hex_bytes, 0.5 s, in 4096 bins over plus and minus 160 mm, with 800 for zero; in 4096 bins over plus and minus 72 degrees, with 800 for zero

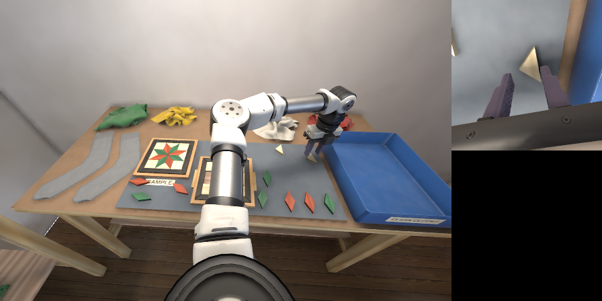R 340 489 483, -1 100 0, 98 1 19, 37. Base. Camera 546, 0 71 71, 100 0 0

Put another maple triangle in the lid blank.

80380F81A7F67F9810A98800800800
